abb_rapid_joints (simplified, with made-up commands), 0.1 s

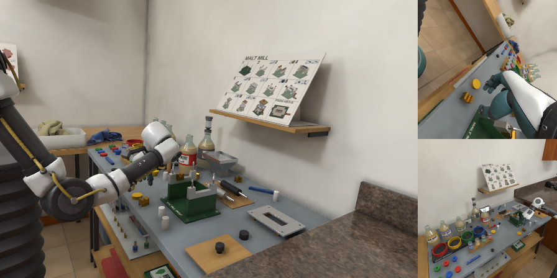R joints 20 18 91 -126 91 96, 471 -141 101, 26 -1 -96, 7 100 1, 36, tips 15 21 124, 24 72 125, 6 72 125, -10 41 65, -22 39 59. Torso joints 417. Base. Camera -79 -877 471, 75 62 -22, 65 -76 8
MoveAbsJ [19.7,17.9,90.6,-126.0,91.3,96.0], v10, fine, tool0;
g_MoveTo 36.0;
Set_thumb [14.9,21.2,124.5];
Set_index [24.0,72.0,125.5];
Set_middle [6.2,72.3,125.4];
Set_ring [-10.2,41.1,64.9];
Set_little [-21.6,38.7,59.0];
Set_torso [417.2];
Set_base [0.0,0.0,0.0];

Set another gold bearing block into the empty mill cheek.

MoveAbsJ [15.4,17.1,90.1,-126.5,88.1,92.2], v300, fine, tool0;
Set_thumb [14.7,21.2,124.4];
Set_index [23.9,71.8,125.4];
Set_middle [6.2,72.4,125.3];
Set_ring [-10.3,40.1,65.7];
Set_little [-21.3,38.7,59.0];
Set_base [0.0,0.1,0.0];
